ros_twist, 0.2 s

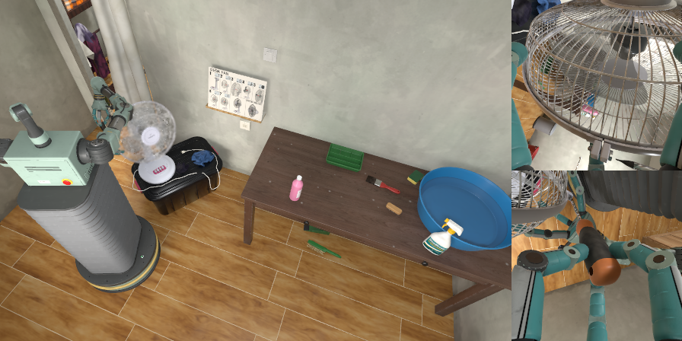R 504 -12 249, -45 11 -89, -56 74 37, 26, tips 0 -18 145, 19 12 146, -18 12 146. L 512 -63 24, 42 -88 -22, 76 21 62, 142, tips 0 89 142, 72 -42 144, -79 -47 140. Base. Camera -948 -871 1614, 61 -6 -79, -4 -100 4

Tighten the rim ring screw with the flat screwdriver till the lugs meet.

right_twist: {linear: {x: 0.000, y: 0.000, z: 0.000}, angular: {x: 0.00, y: 0.00, z: 0.00}}
right_gripper: {position: 0.011}
right_thumb: {thumb_x: 0.000, thumb_y: 0.000, thumb_z: 0.000}
right_index: {index_x: 0.000, index_y: 0.000, index_z: 0.000}
right_middle: {middle_x: 0.000, middle_y: 0.000, middle_z: 0.000}
left_twist: {linear: {x: 0.000, y: -0.002, z: 0.000}, angular: {x: 0.00, y: 0.00, z: 0.00}}
left_gripper: {position: 0.142}
left_thumb: {thumb_x: 0.000, thumb_y: 0.000, thumb_z: 0.000}
left_index: {index_x: 0.000, index_y: 0.000, index_z: 0.000}
left_middle: {middle_x: 0.000, middle_y: 0.000, middle_z: 0.000}
cmd_vel: {linear: {x: 0.000, y: 0.000}, angular: {z: 0.00}}
